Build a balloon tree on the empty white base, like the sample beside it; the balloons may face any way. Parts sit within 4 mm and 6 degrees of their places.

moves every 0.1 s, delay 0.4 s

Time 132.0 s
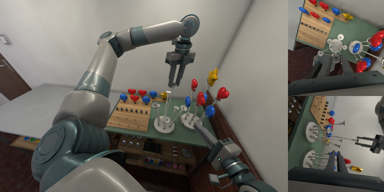C538 R564602322480512597498401512010e563659204 L541572363498600500594502534036e460523376 E546538

hold
L500500499500500500518
hold
hold
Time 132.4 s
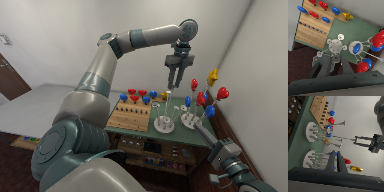C538 R564602322480512597498401512010e563659204 L540574363499600500594501534036e459524376 E546538

hold
L500493498
L501484498
L499480503500499500500
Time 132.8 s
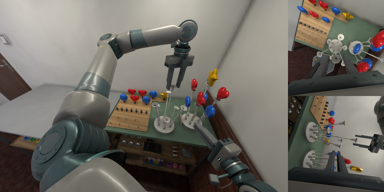C538 R564602322480512597498401512010e563659204 L540575363498600500594502534054e459524376 E546538

L494482511500497500500
L487494524500493500500e488501500
L480506537501488500500e480507501
L474519545501484500500e475515503
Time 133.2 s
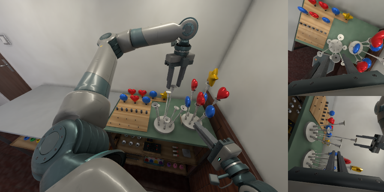C538 R564602322480512597498401512010e563659204 L541571363499600500594501535054e460523376 E546538

L471527547501481500500e472519503
L470534545500480500500e472522503
L471537542501478500500
L472539538501478500500
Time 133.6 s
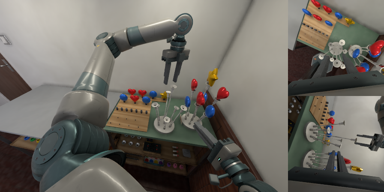C538 R564602322480512597498401512010e563659204 L535572374499600500589501545054e454524376 E546538

L472540536501477500500
L472541534501477500500
L472543532501477500500
L473544532501477499500e479519498
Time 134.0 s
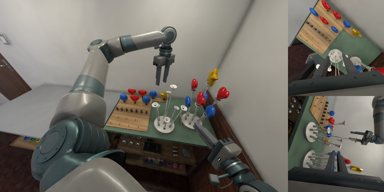C538 R564602322480512597498401512010e563659204 L525584390499600499575501566054e444532376 E546538

L473545531501477499500
L474547532501478500500
L475549533501479500500
L479550531501481500500
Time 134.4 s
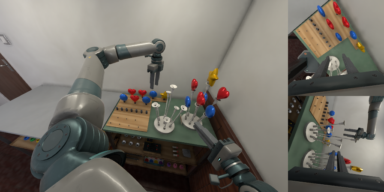C538 R564602322480512597498401512010e563659204 L516599402499600499555501584054e436540376 E546538

L483551527501482500500
L489547520501486500500e502514501
L494540511501490500500
L498526504
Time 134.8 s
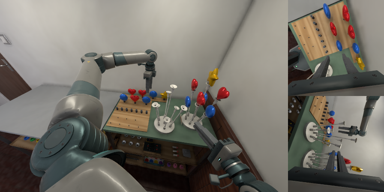C538 R564602322480512597498401512010e563659204 L508616413500600499531501595054e432546376 E546538

L499513500
hold
hold
hold
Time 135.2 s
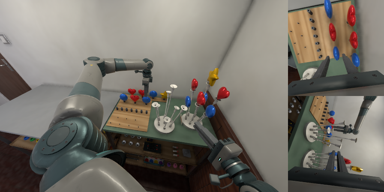C538 R564602322480512597498401512010e563659204 L505631419499600499518501598054e432550376 E546538

hold
hold
hold
L501498499
hold
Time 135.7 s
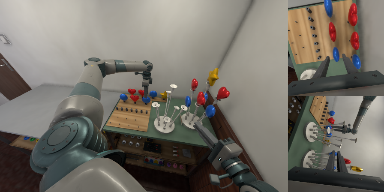C538 R564602322480512597498401512010e563659204 L505632419500600500518500598054e432551376 E546538

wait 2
L500508498500499500489
L500518498
L500530498
L500534499
L500532499
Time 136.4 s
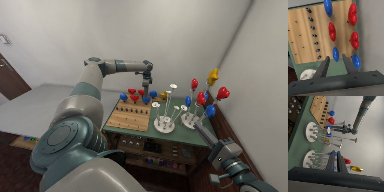C538 R564602322480512597498401512010e563659204 L505632419500600500518500598053e432551376 E546538

L500525498
L500515498
hold
hold
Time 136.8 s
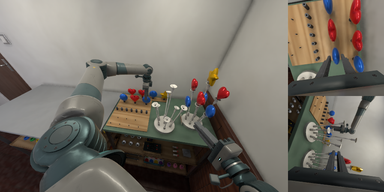C538 R564602322480512597498401512010e563659204 L505642419499600500517501599043e434555377 E546538

hold
L500498499500500500492
hold
hold
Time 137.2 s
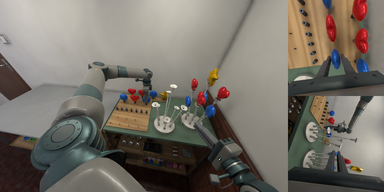C538 R564602322480512597498401512010e563659204 L505647419500600500517500599043e435557377 E546538

hold
L500497498
L500487498
L501475498e498490500
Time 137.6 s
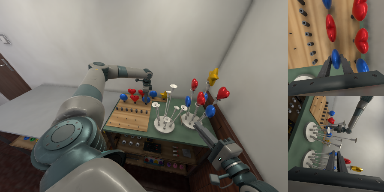C538 R564602322480512597498401512010e563659204 L505647419500600500517501599035e435557377 E546538

L507460495500502500500e501485500
L514451491500503500500e505482501
L522445487500505501500e511480502
L527442485500505502500e518477503
L530440483499506502500
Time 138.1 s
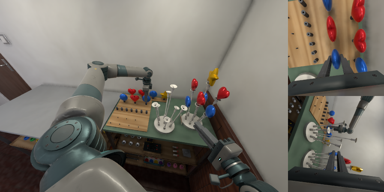C538 R564602322480512597498401512010e563659204 L505641419500600500517500598035e434554377 E546538

L532440481499506502500
L533441481498507502500
L535442480499507502500
L536444479498507502500
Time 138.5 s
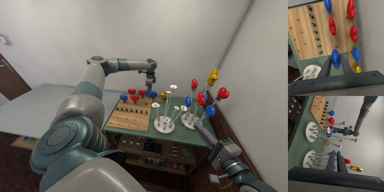C538 R564602322480512597498401512010e563659204 L514623414498600500523501597035e438547378 E546538

L539446478499508502500e541473500
L540449476499508502500e543471498
L543452473499508502500
L545459469499507502500
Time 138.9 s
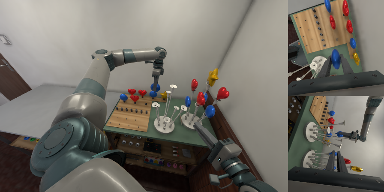C538 R564602322480512597498401512010e563659204 L525603408496600498531503595035e448539378 E546538

L548470464499508502500
L546487458499508502500
L543506453499507502500e541497495
L534524451499506502500e533505497
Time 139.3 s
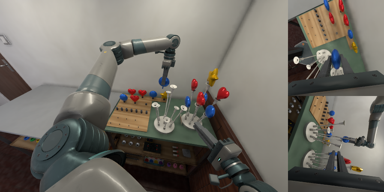C538 R564602322480512597498401512010e563659204 L540587400494600497540505592035e463530377 E546538

L526536451499506502500e526512499
L517544454499506501500e519518501
L511546459499505501500
L504541470499504500500
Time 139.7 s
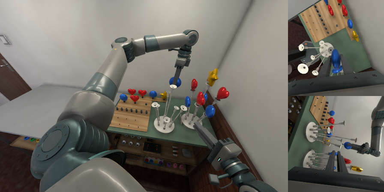C538 R564602322480512597498401512010e563659204 L554586385491600497547507588035e477528376 E546538

L500532480499502500500
L498519490
hold
hold
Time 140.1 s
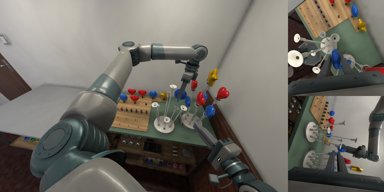C538 R564602322480512597498401512010e563659204 L559601371489599497553509585035e482534376 E546538

hold
L499504498
L498508498
L497511498
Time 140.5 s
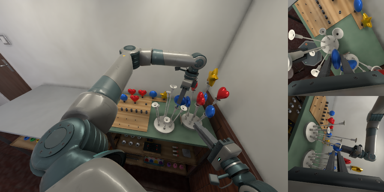C538 R564602322480512597498401512010e563659204 L559607369489599497553509584035e481537377 E546538

L497510498501500500500
L496510497
L496510497
L497507497
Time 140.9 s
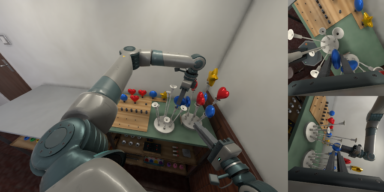C538 R564602322480512597498401512010e563659204 L558609369489599496553509584035e481538377 E546538

hold
hold
hold
L500499499500500500527
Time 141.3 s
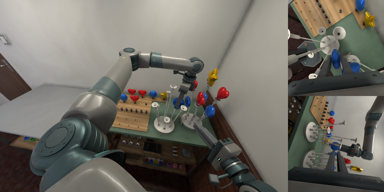C538 R564602322480512597498401512010e563659204 L557613369489599497553508584035e480540378 E546538

hold
hold
hold
L500492498
L501482499e503490498
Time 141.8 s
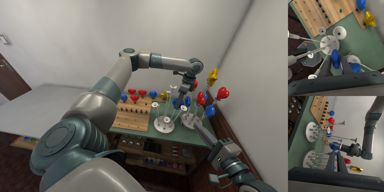C538 R564602322480512597498401512010e563659204 L557613368489599497553509584060e480540378 E546538

L503469499e506482496
L505459500
L504458504
L501464510500499500500
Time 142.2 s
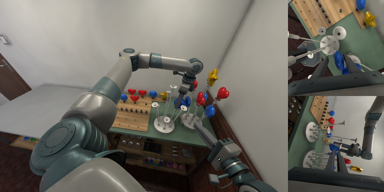C538 R564602322480512597498401512010e563659204 L557612368489599497553509584062e480539377 E546538

L495473523501498500500
L489481538501496499500
L483487551501494499500
L478492557501493498500e482500503
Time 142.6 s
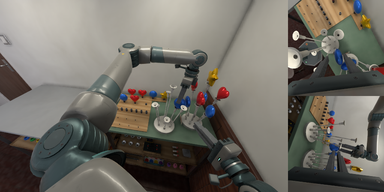C538 R564602322480512597498401512010e563659204 L558599370489599497553508584062e481532376 E546538

L475497559501493498500
L473502558502492498500
L471509556502492498500
L470516554502491498500
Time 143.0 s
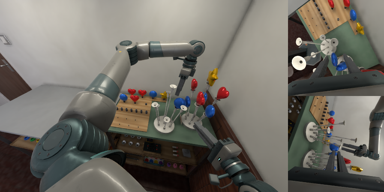C538 R564602322480512597498401512010e563659204 L555593383490599497549508587062e476532377 E546538

L469522553502491498500e485515504
L470527550502491498500e486515503
L470532547503491498500e487517503
L471536544503491497500e489520504
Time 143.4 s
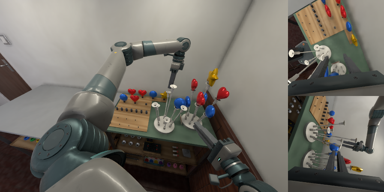C538 R564602322480512597498401512010e563659204 L546595403493600497541506591062e469535378 E546538

L472539542502491497500e492521503
L473542541502492498500
L476545537502493498500
L478546534502494498500
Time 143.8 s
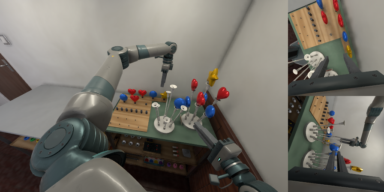C538 R564602322480512597498401512010e563659204 L536605421496600498531503595062e464540379 E546538

L483542526502495498500
L488535517501496499500
L494524508
L498512502501499500500
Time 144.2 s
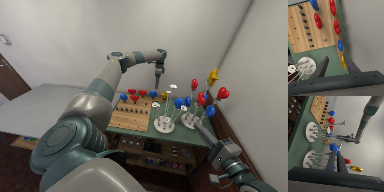C538 R564602322480512597498401512010e563659204 L527620435499600499522501598062e463548380 E546538

hold
L500499498
hold
hold
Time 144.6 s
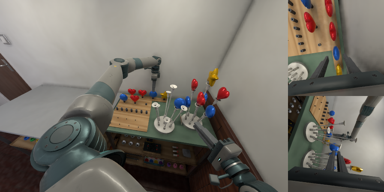C538 R564602322480512597498401512010e563659204 L523632441500600499517501598062e464554380 E546538

L500508499500500500481
L500518498
L500530498
L500534498
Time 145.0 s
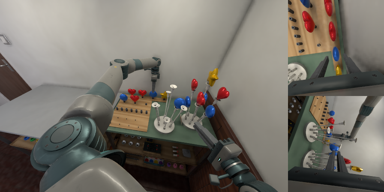C538 R564602322480512597498401512010e563659204 L523632441500600500517500598062e464554380 E546538

L500532499e510516499
L500525498
L500514499
hold
